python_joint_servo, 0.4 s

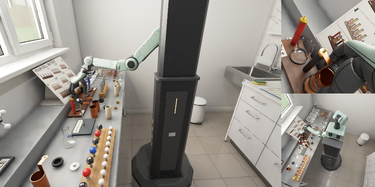R joints -77 36 60 26 -69 -48, 142 690 110, 2 0 -100, -52 85 -1, 55, tips 20 18 149, 31 91 150, 8 93 150, -14 50 71. Torso joints 739. Base. Camera -970 289 627, 90 -7 -44, -8 -100 1
arm.servo_j([-1.342, 0.622, 1.045, 0.451, -1.209, -0.842])
arm.gripper.move(0.055)
arm.move_thumb(0.020, 0.018, 0.149)
arm.move_index(0.031, 0.091, 0.150)
arm.move_middle(0.008, 0.093, 0.150)
arm.move_ring(-0.014, 0.050, 0.071)
torso.move(0.739)
base.move(0.000, 0.000, 0.000)

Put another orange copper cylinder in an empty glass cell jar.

arm.servo_j([-1.352, 0.600, 1.189, 0.410, -1.297, -0.739])
arm.gripper.move(0.056)
arm.move_index(0.031, 0.095, 0.149)
arm.move_middle(0.008, 0.094, 0.150)
arm.move_ring(-0.014, 0.048, 0.079)
